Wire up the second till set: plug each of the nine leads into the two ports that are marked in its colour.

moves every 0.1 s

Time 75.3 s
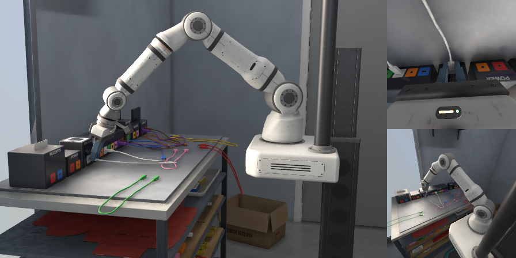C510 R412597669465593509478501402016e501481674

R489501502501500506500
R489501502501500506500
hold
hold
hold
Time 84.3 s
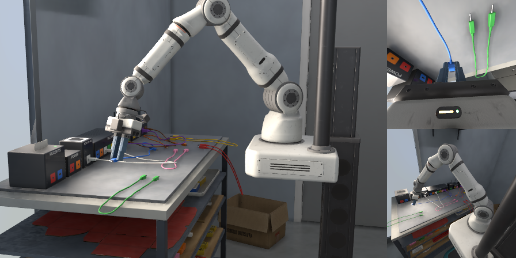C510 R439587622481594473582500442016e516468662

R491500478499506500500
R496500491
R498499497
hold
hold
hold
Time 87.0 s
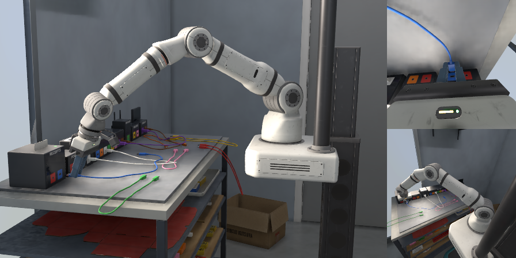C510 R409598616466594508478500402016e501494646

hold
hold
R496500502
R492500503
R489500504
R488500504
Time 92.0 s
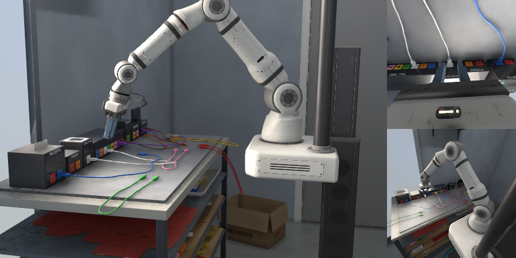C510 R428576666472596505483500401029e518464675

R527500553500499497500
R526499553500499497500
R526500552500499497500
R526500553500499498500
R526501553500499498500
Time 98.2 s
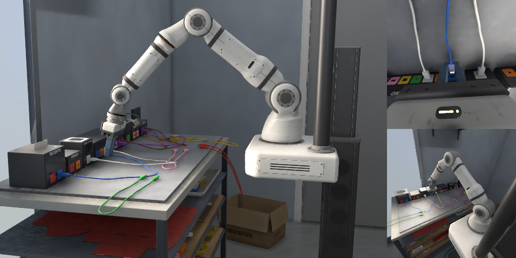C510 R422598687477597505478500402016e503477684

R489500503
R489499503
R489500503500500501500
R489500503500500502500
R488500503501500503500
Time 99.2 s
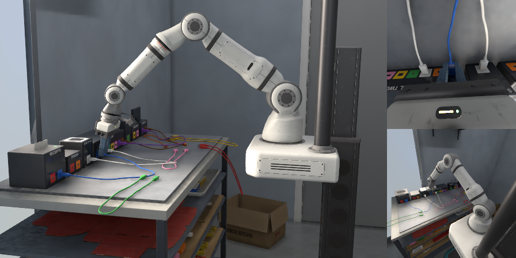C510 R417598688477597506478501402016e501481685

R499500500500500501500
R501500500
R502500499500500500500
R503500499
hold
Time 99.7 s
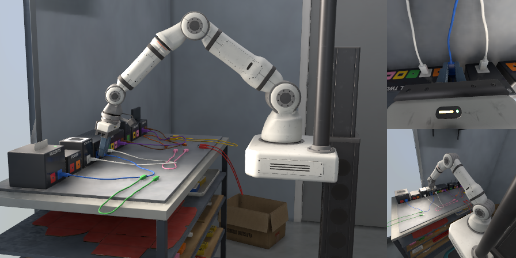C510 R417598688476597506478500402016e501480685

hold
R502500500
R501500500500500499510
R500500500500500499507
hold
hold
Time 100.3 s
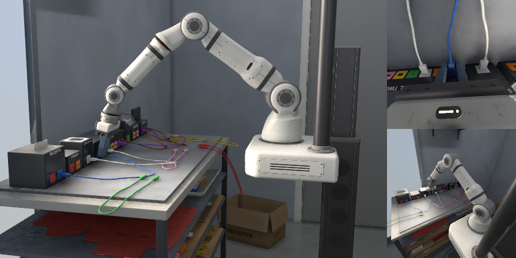C510 R417598688477597506478501402023e501480685

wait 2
R502493500
R503485499
R504469499
R507459500500498500500
R514455507500492500500
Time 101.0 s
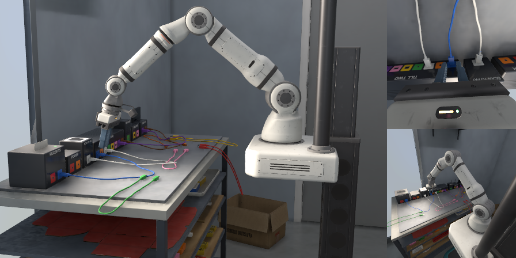C510 R418588688477597506479501402023e506474685

R523460516500484500500
R530476528500475501500
R535493536500468502500
R538504540500464502500
R538505540500463501500
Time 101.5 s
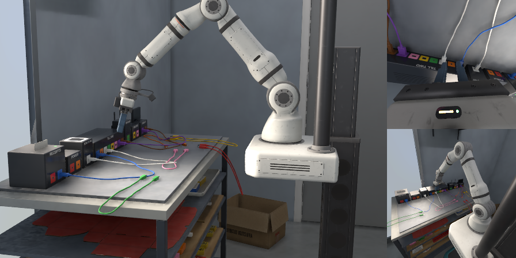C510 R433578701475597494522500402023e520462694

R538504539500463501500
R538504539500463501500
R538505540500463501500
R538505540499462501500
R538504540499462501500
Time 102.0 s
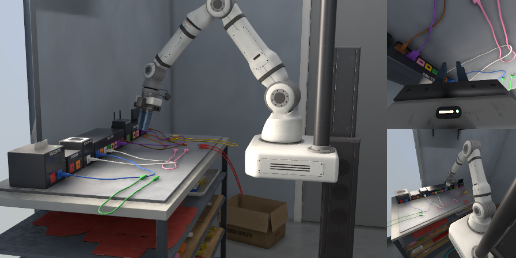C510 R452580721481596478576500435023e526460707

R538504539499463501500
R539504539499463500500
R538504539499463500500
R538505540499463500500
R539504540499463500500
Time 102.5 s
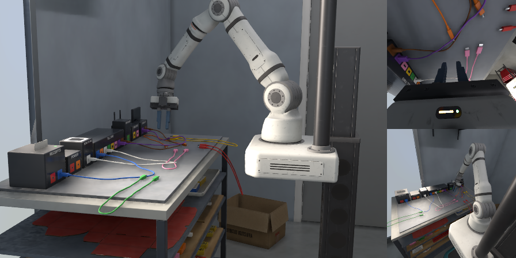C510 R471582741497595468600500493023e529463720

R539504540499463499500
R537505539499464499500
R532506534499469499500
R526508526499476499500
R515509515500485500500
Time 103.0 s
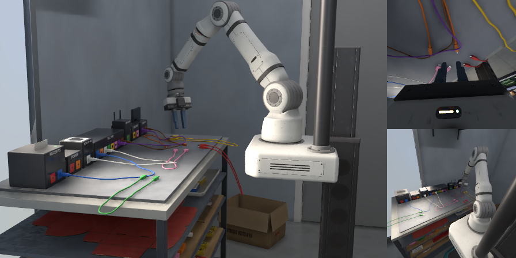C510 R489585758516594469588501547023e531467730

R506510506
R501507502
hold
R500501500
hold
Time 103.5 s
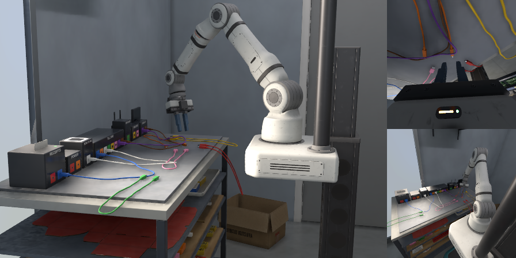C510 R490588760517594470586501552023e530469731

hold
hold
R502503498
R505508495
R509517490
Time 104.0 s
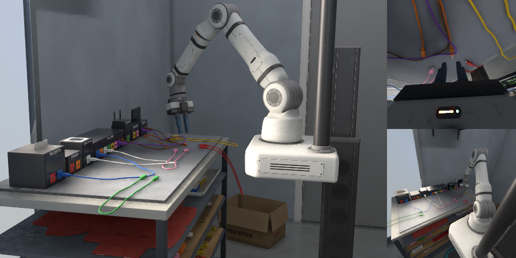C510 R491590759517594470586501552023e530469731

R511523486
R509526488
R505524493
R502519498
R500514500
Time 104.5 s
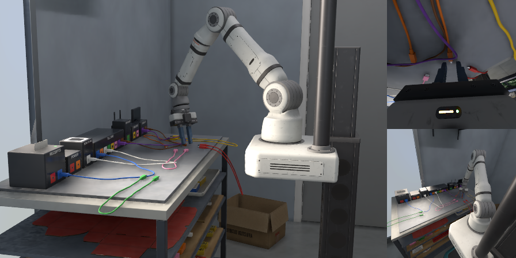C510 R494601755517594470586501552023e527472733

R498507503
R495502507
R493500511
R493500512
R494501510
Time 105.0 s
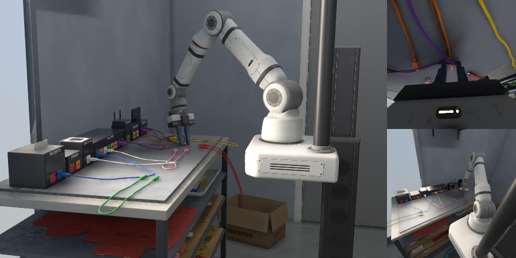C510 R492602759517594470586501552023e525475736

R495502507
hold
hold
R499502502500501500477
hold
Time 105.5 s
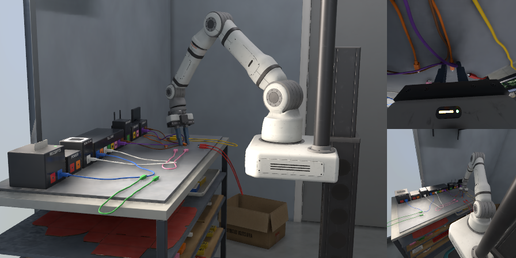C510 R491603760518594470586500551022e525477737

hold
hold
hold
hold
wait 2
R500501493500502500500
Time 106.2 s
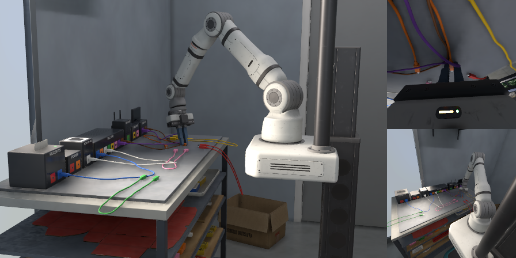C510 R491603760518594470586500551010e525477737

R501498486500505500500
R501492472500510500500
R498484462500515501500
R488478456500518501500
R479475454500520500500
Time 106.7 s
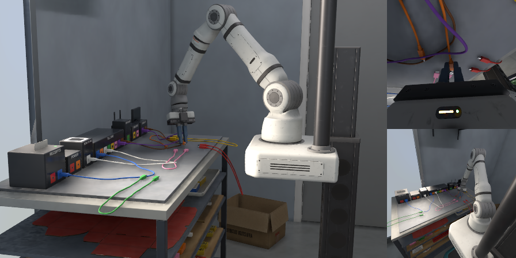C510 R490597746511594468594500533010e527469729

R471478453499521500500
R468483452499521500500
R466488453499521500500
R465490453499521500500
R465492452499521501500
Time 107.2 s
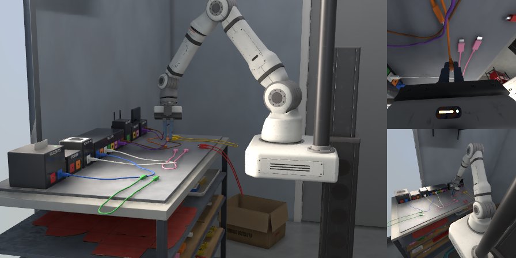C510 R474589723500594466600500497010e526463714

R467493450500521501500
R469494449500521501500
R472496447499521500500
R475497446499521500500
R477498445499521500500
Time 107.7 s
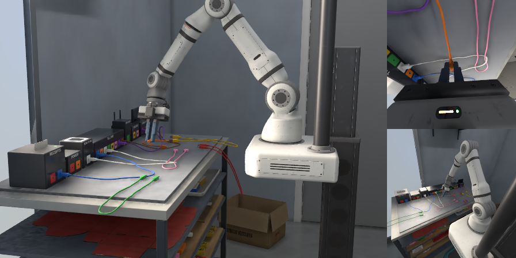C510 R458587697487594469592500462010e524460700

R478499445500521501500
R479500445500520501500
R479499444499520501500
R479499444499521500500
R479499444499521500500
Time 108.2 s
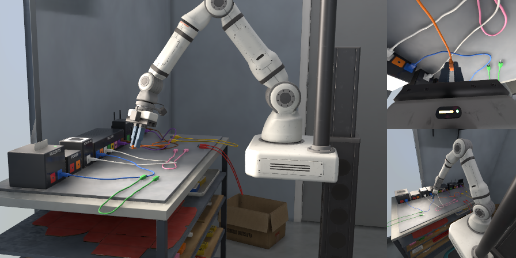C510 R448587670477594475573500432010e521460684

R479499445499521500500
R481499449499519500500
R483499455499517500500
R487499466500513501500
R492500478500509500500
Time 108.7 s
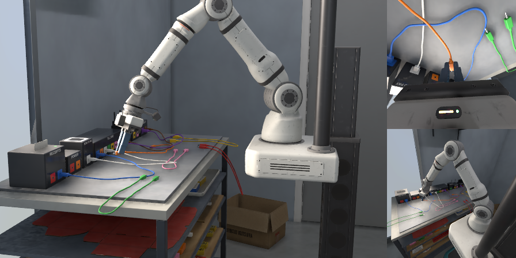C510 R438587646470594484549501413010e518464670

R497500490
hold
hold
hold
hold
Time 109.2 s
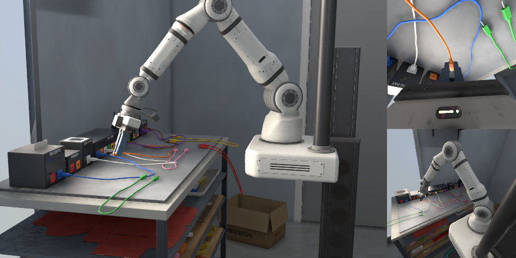C510 R438587643470594485546500411010e518465668

R498500495
R496500487
R492500474
R489500463
R486499452
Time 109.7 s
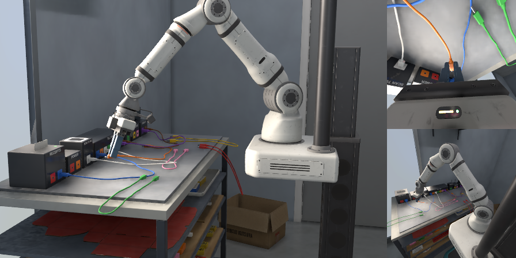C510 R434587632470594485546501411010e516467664

R484499446
R484499444499500501500
R484500445
R485500449
R487500455
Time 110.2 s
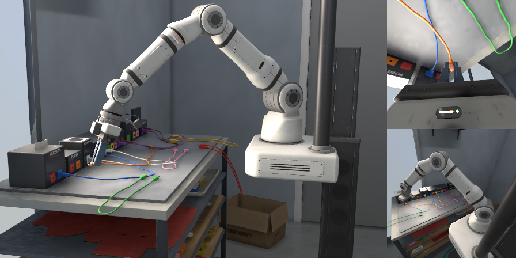C510 R426587606469594485546501411010e512477650

R491500467
R494499480
R497499491
hold
hold
hold
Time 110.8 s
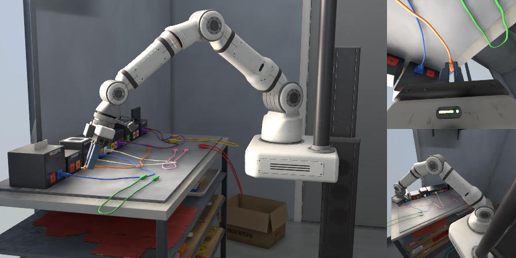C510 R423587598469594484546500411010e510481645

R498498495
R496496488
R494493478
R492491473
R493492475
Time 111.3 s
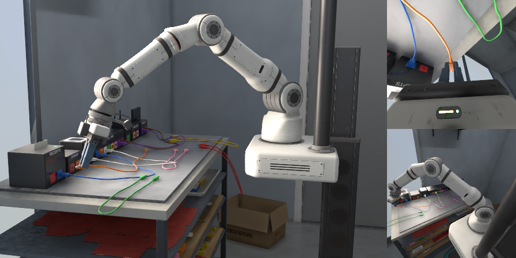C510 R421584589469594485546500411010e509485642

R494494483
R497490492
R500486501500501500500
R502482517500506500500
R503484534500512500500
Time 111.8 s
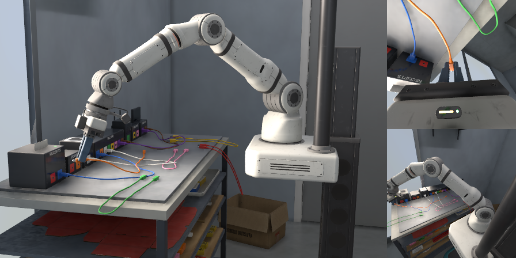C510 R420578590468594486541501409010e510484641

R504489549499517500500
R505496557500519500500
R506499560500520500500
R506500561500521500500
R506500561500521500500
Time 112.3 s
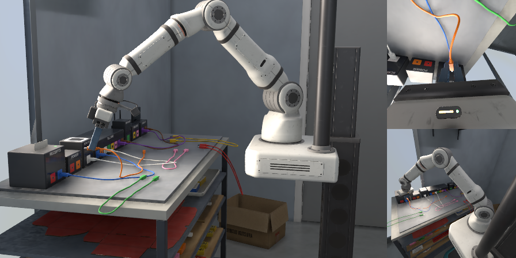C510 R423576619465594496509499400010e514473653

R505501561501521500500
R502506559501520500500
R498513555501519500500
R489529541500513500500
R481541526500507501500
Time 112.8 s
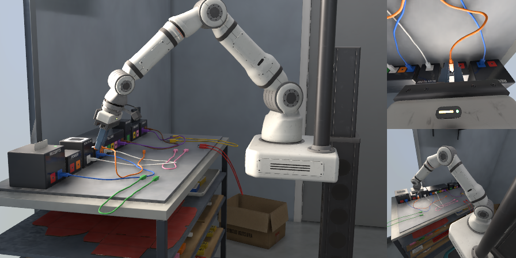C510 R421584644465594507480500402010e513471662

R480543513
R483534506
R489521502500500500500
R494513501
R497506500
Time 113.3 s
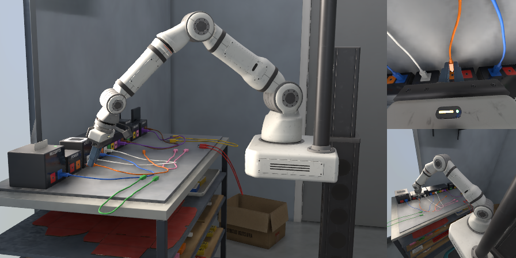C510 R415598647465593508478500402010e503482662

hold
R500500500
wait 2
R496499501
R492499503
R489499504
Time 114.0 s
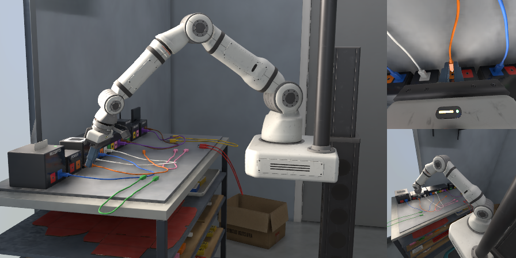C510 R412598648465593508478500402010e502483662

R489499503
R489499502
R490500502
R489500502500500501500
R489500502501500502500
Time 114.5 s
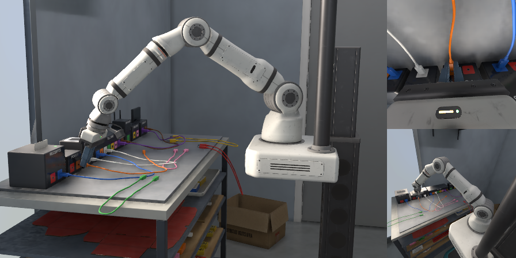C510 R408598649466594508478500402010e500486663

R487499503501500503500
R486499503500500504500
hold
hold
hold
R494499501500500502500
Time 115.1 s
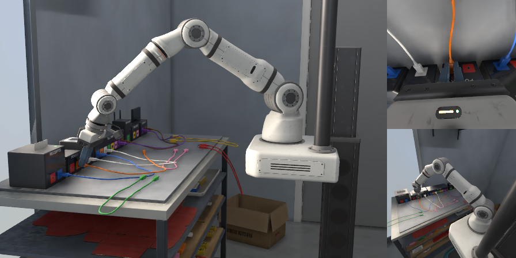C510 R407598649465593508478500402010e499487663

R497499501
R499499500500500501500
R501499500
R502499500500500500500
hold
R503499499
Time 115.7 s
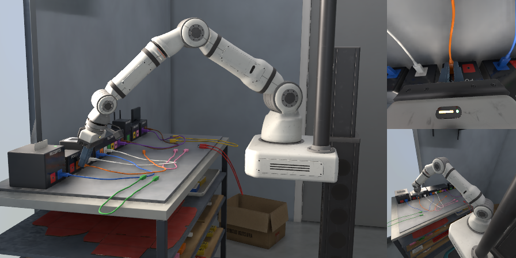C510 R407598649465593508478500402010e499486663

hold
hold
R501499500
R500499500500500499510
R500499500500500499507
hold
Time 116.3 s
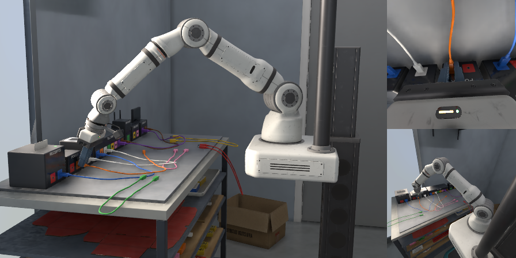C510 R407598649465593508478500402017e499487663

hold
hold
hold
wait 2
R501494500
R502485500
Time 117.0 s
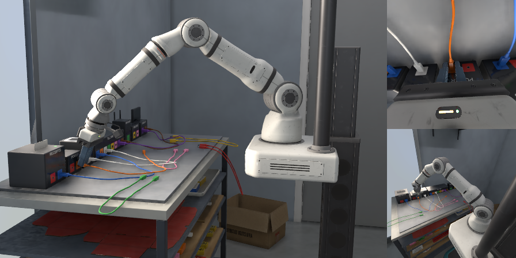C510 R407596649465593508478500402017e499486663

R504471499
R507460500
R512455508500504500500
R517458520500509500506
R523473535500515500500
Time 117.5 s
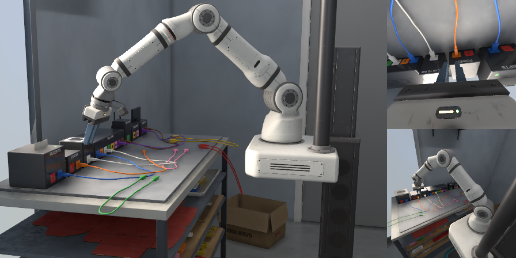C510 R412577654466593511471500404017e508475666

R526489546500520500500
R528499552500522499500
R528500554500523499500
R529500553500523499500
R529500553500523500500
